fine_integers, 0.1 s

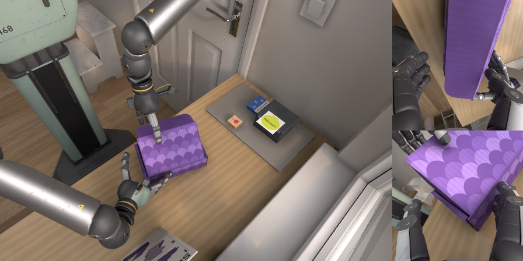R 500 51 852, -53 78 -33, 83 40 -38, 126, tips 0 -75 145, 23 73 147, 0 74 147, -23 74 147. L 430 138 919, 26 -9 -96, 91 -30 28, 98, tips 0 59 145, 23 -57 147, 0 -57 147, -23 -58 146. Base. Camera 848 -104 1608, -38 41 -83, 68 73 5
49991,5147,85167,-12359,-14812,-3729,12610,0,-7550,14498,2303,7305,14701,0,7379,14654,-2303,7351,14661,42961,13825,91852,23567,16984,2378,9815,0,5894,14484,2303,-5739,14687,0,-5692,14650,-2303,-5784,14627,0,0,0

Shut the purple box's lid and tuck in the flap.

50022,5128,85153,-12358,-14812,-3725,12610,0,-7556,14497,2303,7337,14634,0,7389,14646,-2303,7390,14646,43188,13773,93697,24658,17757,1117,9861,0,5909,14458,2303,-5768,14684,0,-5678,14651,-2303,-5791,14620,-1,0,-2
